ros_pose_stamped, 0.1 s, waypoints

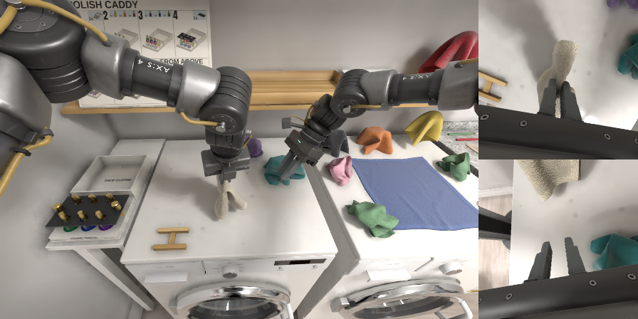R 553 -160 130, -19 49 -85, 97 20 -10, 22. L 524 15 144, 27 6 -96, 20 -98 0, 9. Base. Head -3 41. Camera 134 -5 557, 75 -4 -66, -5 -100 0
right_pose: {position: {x: 0.5528, y: -0.1595, z: 0.1296}, orientation: {x: -0.619, y: -0.736, z: -0.133, w: 0.241}}
right_gripper: {position: 0.0218}
left_pose: {position: {x: 0.5245, y: 0.0150, z: 0.1443}, orientation: {x: -0.985, y: -0.101, z: -0.141, w: 0.016}}
left_gripper: {position: 0.0085}
base: {forward: 0.0000, left: 0.0000, turn_left: 0.000}
head: {pan: -0.052, tilt: 0.720}

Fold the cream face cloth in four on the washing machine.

right_pose: {position: {x: 0.5529, y: -0.1585, z: 0.1296}, orientation: {x: -0.619, y: -0.736, z: -0.133, w: 0.241}}
left_pose: {position: {x: 0.5379, y: 0.0342, z: 0.1512}, orientation: {x: -0.985, y: -0.102, z: -0.138, w: 0.012}}
left_gripper: {position: 0.0049}
head: {pan: -0.036, tilt: 0.709}
